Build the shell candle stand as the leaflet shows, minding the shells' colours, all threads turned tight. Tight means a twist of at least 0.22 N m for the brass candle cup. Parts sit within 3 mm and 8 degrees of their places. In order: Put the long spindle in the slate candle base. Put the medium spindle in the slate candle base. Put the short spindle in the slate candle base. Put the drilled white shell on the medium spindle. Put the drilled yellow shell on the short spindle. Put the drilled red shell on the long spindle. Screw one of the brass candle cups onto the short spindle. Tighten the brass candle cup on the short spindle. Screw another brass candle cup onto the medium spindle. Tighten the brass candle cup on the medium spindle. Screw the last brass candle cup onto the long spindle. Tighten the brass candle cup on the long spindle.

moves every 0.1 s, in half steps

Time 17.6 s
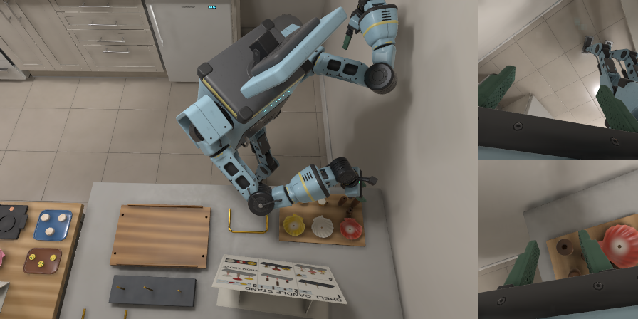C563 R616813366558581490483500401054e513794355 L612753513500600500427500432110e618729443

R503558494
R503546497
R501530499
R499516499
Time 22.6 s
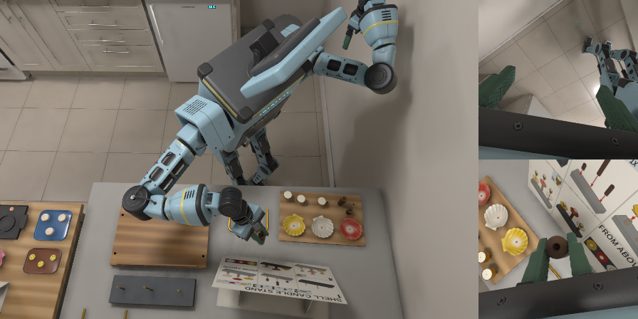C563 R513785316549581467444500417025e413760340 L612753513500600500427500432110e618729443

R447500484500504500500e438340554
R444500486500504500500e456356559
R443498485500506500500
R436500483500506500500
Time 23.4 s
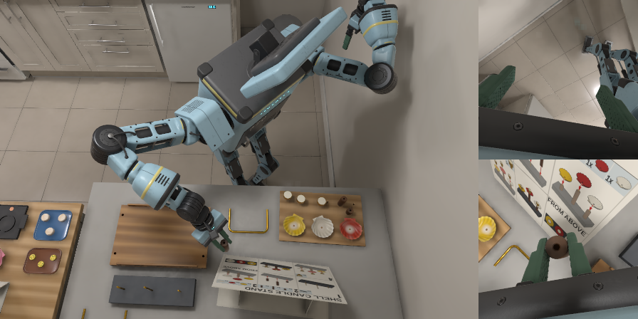C563 R479786310546580462436500423025e396715371 L612753513500600500427500432110e618729443

R392502488500510500500
R395502477501510501500
R395502469501510501500
R397502464499510501500
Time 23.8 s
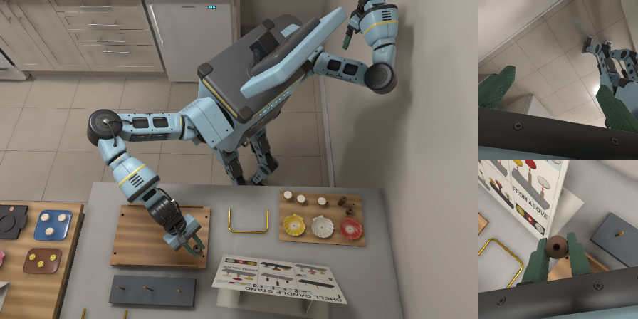C563 R456786305543580459430501428025e391715385 L612753513500600500427500432110e618729443

R395500463499510501500
R395500463501510501500
R394500461501510501500e481536518
R394500461499510501500e484536512
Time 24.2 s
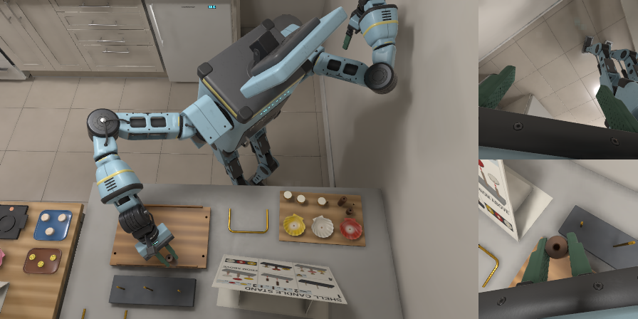C563 R434786297540580456425501434025e386722391 L612753513500600500427500432110e618729443

R396500460499510501500e488530505
R397502462500510503500e492526497
R402500465501510501500
R414500468500510500500
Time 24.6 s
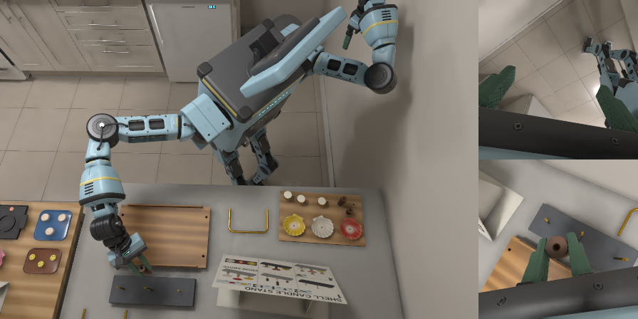C563 R412786289537581453421501439025e384728391 L612753513500600500427500432110e618729443

R430500474499508501500
R453500481
R476500492
R493500498500502500500
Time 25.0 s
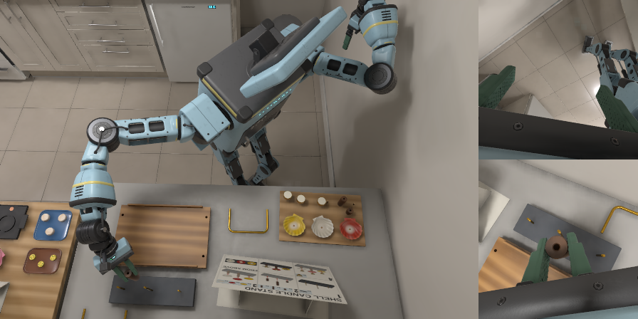C563 R404786286535580452419500441025e384731389 L612753513500600500427500432110e618729443

hold
hold
R506500492
R515500481
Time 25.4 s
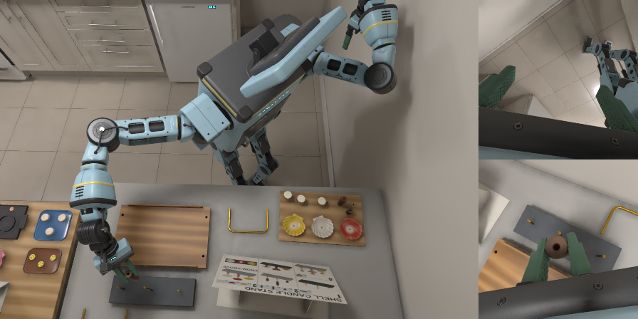C563 R405786285535580452419500442025e384731388 L612753513500600500427500432110e618729443

R527500470
R533502465
R527506470
R518510481
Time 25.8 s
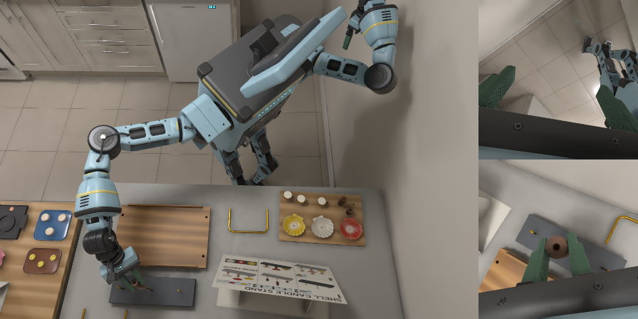C563 R411787278535581452419500442025e386731381 L612753513500600500427500432110e618729443

R507510490
R500510497
R499512501
R501514501
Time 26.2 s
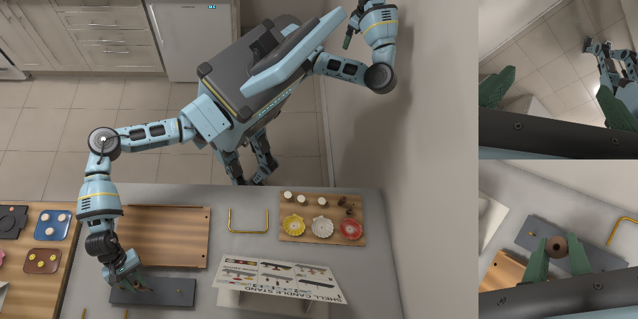C563 R411790278535580452419500442025e386732380 L612753513500600500427500432110e618729443

R501526501
R500538500
R500552500
R500562500e499524490
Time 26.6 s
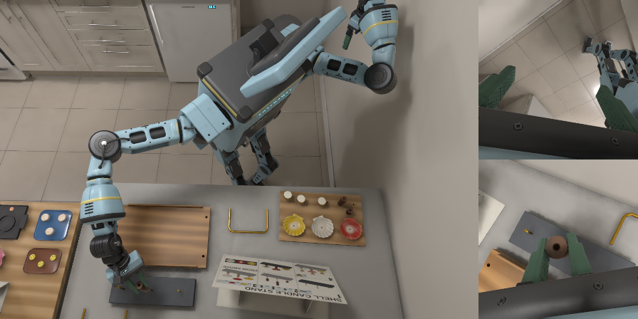C563 R411799278535580452419500442025e386734379 L612753513500600500427500432110e618729443

R499568501e499528490
R499568501
R499562501
R500556500
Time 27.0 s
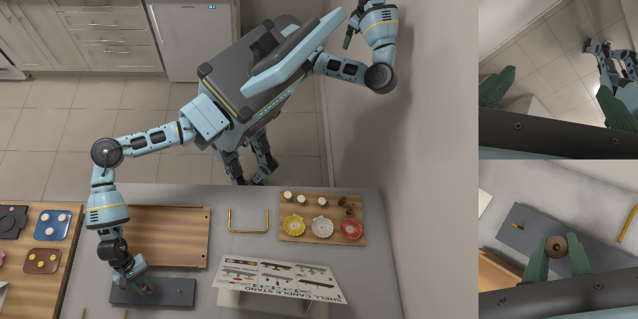C563 R411812278535580452419500442025e386739376 L612753513500600500427500432110e618729443

R500540500
R499524501
hold
R500504500
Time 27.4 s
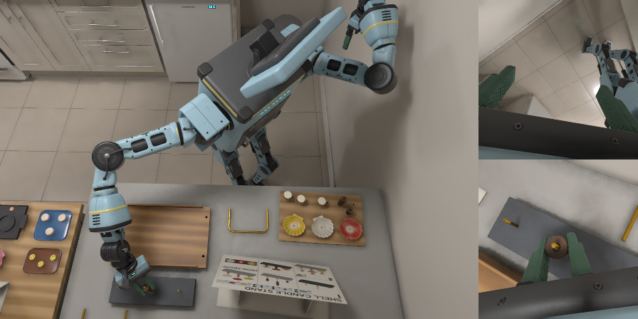C563 R411818278535580452419500442025e386741374 L612753513500600500427500432110e618729443

R500500500
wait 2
Re495514507
Re492528512
R500500500e492532512
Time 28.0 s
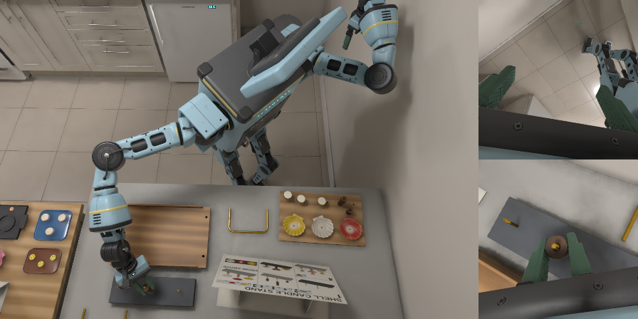C563 R411818278535580452419500442025e386744375 L612753513500600500427500432110e618729443

Re494532511
Re495530510
Re497532508
Re497534511
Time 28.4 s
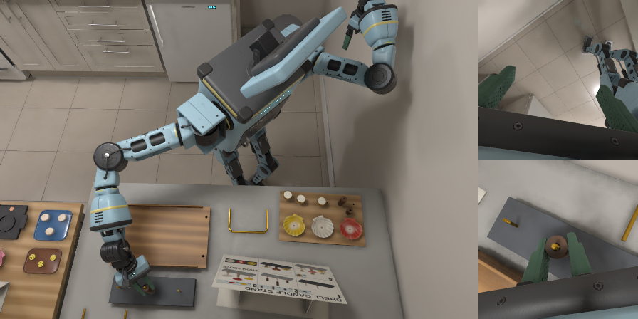C563 R411818278535581452419500442025e385751378 L612753513500600500427500432110e618730443

Re497538511
R501500499e498538513
Re500528508
hold
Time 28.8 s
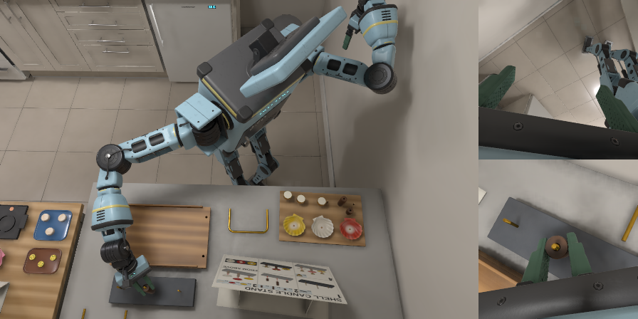C563 R411818278535580452419500442025e384758380 L612753513500600500427500432110e618729443

hold
R500500500500500500510
R500500500500500500506
R500500500500500500514
